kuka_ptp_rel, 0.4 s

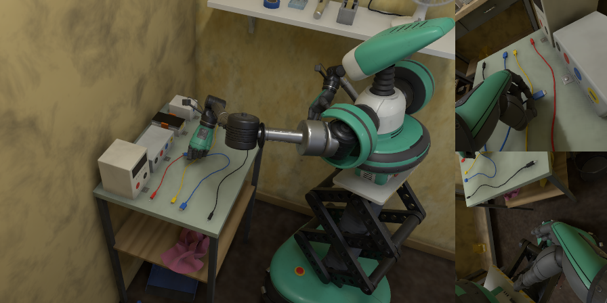R joints 12 20 -7 137 -99 112 -103, 259 -43 924, -73 64 -24, 55 32 -77, 96, tips 15 -12 123, 21 106 124, 4 106 125, -13 107 122, -28 104 102. L joints 111 51 -121 90 -106 97 -17, 528 390 823, 20 8 -98, 49 -87 3, 0, tips 18 -43 106, 18 -58 107, 7 -45 65, -10 -42 58, -22 -41 53. Torso joints 200. Base. Camera -314 1150 1901, 48 -55 -68, -71 -70 6

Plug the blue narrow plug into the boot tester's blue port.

L: PTP_REL {A1 2.27, A2 6.87, A3 -3.28, A4 12.42, A5 -9.58, A6 -3.64, A7 -6.84}
L: SET_thumb({thumb_x 0.7, thumb_y -3.1, thumb_z -2.1})
L: SET_index({index_x 1.0, index_y 2.3, index_z -0.6})
L: SET_ring({ring_x 0.1, ring_y 0.1, ring_z -1.2})
